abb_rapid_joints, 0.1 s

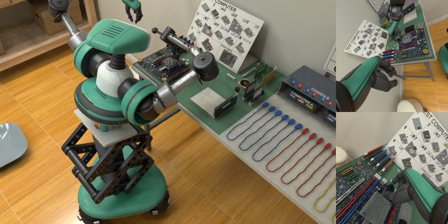R joints 131 20 -100 107 75 -73 82, 517 62 915, 0 1 -100, 99 17 0, 6, tips 15 33 123, 15 66 125, 6 44 64, -9 40 57, -21 40 52. L joints 28 126 -7 100 158 -70 -63, 455 364 1025, 1 0 -100, -49 87 0, 13, tips 15 -33 125, 24 -61 126, 7 -61 126, -10 -41 66, -21 -39 59. Torso joints 130. Base. Camera -416 -951 1964, 44 51 -74, 76 -65 -1
T_ROB_R: MoveAbsJ [130.8,19.9,-100.5,106.9,74.7,-73.4,82.1], vmax, fine, tool0;
T_ROB_R: g_MoveTo 6.4;
T_ROB_R: Set_thumb [15.3,33.2,123.4];
T_ROB_R: Set_index [15.3,65.5,124.7];
T_ROB_R: Set_middle [6.4,43.8,64.4];
T_ROB_R: Set_ring [-9.5,40.5,57.3];
T_ROB_R: Set_little [-21.3,40.5,51.8];
T_ROB_L: MoveAbsJ [27.8,125.9,-7.1,99.7,158.0,-70.2,-62.9], vmax, fine, tool0;
T_ROB_L: g_MoveTo 13.1;
T_ROB_L: Set_thumb [15.4,-32.6,124.7];
T_ROB_L: Set_index [24.0,-60.9,126.1];
T_ROB_L: Set_middle [6.7,-60.6,125.5];
T_ROB_L: Set_ring [-9.7,-40.6,66.0];
T_ROB_L: Set_little [-21.4,-39.5,59.5];
Set_torso [129.8];
Set_base [0.0,0.0,0.0];

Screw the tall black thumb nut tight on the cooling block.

T_ROB_R: MoveAbsJ [132.9,8.9,-101.9,98.5,79.3,-89.3,107.5], vmax, fine, tool0;
T_ROB_R: g_MoveTo 0.0;
T_ROB_R: Set_thumb [16.5,47.3,118.5];
T_ROB_R: Set_index [17.6,51.4,120.8];
T_ROB_R: Set_middle [6.4,43.7,63.4];
T_ROB_R: Set_ring [-10.0,41.3,56.2];
T_ROB_R: Set_little [-21.2,41.3,50.7];
T_ROB_L: MoveAbsJ [27.6,125.9,-7.1,99.7,158.0,-70.2,-62.9], vmax, fine, tool0;
T_ROB_L: g_MoveTo 13.7;
T_ROB_L: Set_thumb [15.4,-32.2,124.7];
T_ROB_L: Set_index [24.0,-60.8,126.1];
T_ROB_L: Set_middle [6.8,-59.9,125.6];
T_ROB_L: Set_ring [-9.7,-40.6,66.1];
T_ROB_L: Set_little [-20.9,-39.5,59.2];
Set_base [0.1,0.0,0.0];
